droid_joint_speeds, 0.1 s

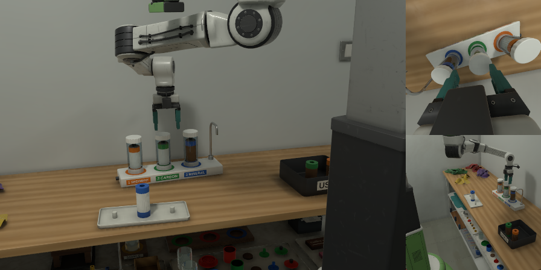R joints -40 83 107 73 -89 -71 164, 878 12 206, 0 0 -100, 31 95 0, 72. Torso joints 590. Base. Camera -515 594 613, 85 -45 -28, -47 -88 -2

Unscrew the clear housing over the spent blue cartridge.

[0.29, -0.02, -0.05, 0.15, 0.09, -0.04, -0.38, 0.23, 0.001, 0.000, 0.000, 0.00]
